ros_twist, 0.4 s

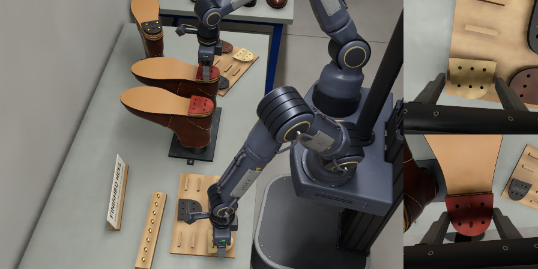R 491 -49 235, 1 0 -100, 13 -99 0, 70. L 323 424 32, 0 1 -100, 29 -96 -1, 82. Base. Camera 211 971 1189, 18 -61 -77, -96 -27 -1

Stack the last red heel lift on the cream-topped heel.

right_twist: {linear: {x: 0.001, y: 0.000, z: -0.001}, angular: {x: 0.00, y: 0.00, z: 0.00}}
right_gripper: {position: 0.060}
left_twist: {linear: {x: -0.001, y: 0.000, z: -0.011}, angular: {x: 0.00, y: 0.00, z: 0.00}}
left_gripper: {position: 0.082}
cmd_vel: {linear: {x: 0.000, y: 0.000}, angular: {z: 0.000}}
